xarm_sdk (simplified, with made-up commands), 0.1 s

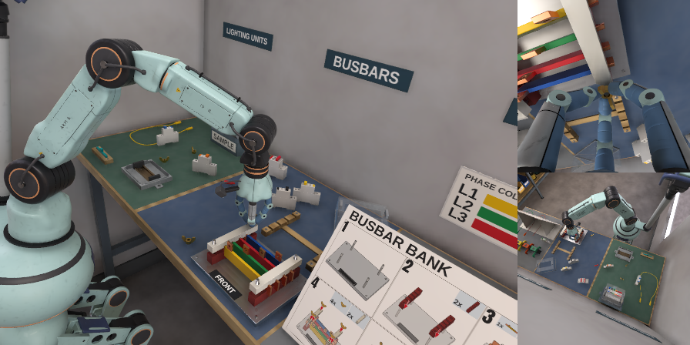R 345 -403 89, 6 1 -100, 73 68 5, 10, tips 0 -10 146, 14 7 146, -10 9 147. Base. Camera -172 -923 654, 61 61 -50, 74 -66 9
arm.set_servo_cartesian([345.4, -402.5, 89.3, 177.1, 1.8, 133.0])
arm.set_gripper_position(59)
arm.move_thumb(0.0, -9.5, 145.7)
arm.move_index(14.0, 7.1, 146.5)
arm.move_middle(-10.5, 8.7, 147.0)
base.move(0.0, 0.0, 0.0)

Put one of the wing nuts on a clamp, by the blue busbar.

arm.set_servo_cartesian([344.5, -400.3, 89.3, 177.5, 1.6, 105.1])
arm.set_gripper_position(2)
arm.move_thumb(-1.0, -1.1, 141.5)
arm.move_index(-4.9, 2.0, 136.5)
arm.move_middle(2.6, 1.8, 140.0)
